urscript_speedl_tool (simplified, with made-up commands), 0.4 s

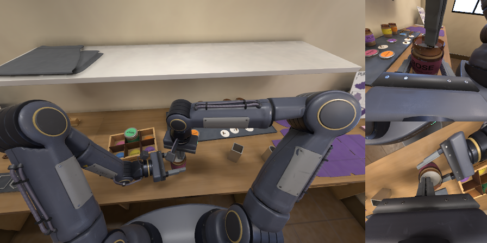R -7 475 262, -1 100 0, -98 -1 21, 1. L -10 532 267, 95 14 28, 28 0 -96, 66. Base. Head -8 46. Camera 635, 0 73 69, 100 0 0

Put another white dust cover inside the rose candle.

right: speedl(in_tool([-0.001, 0.001, -0.004, 0.00, 0.00, 0.00]), a=5)
right: rq_move(236)
left: speedl(in_tool([0.000, 0.000, 0.000, 0.00, 0.00, 0.00]), a=5)
left: rq_move(125)
set_base([0.000, 0.000, 0.000])
set_head([0.00, 0.00])
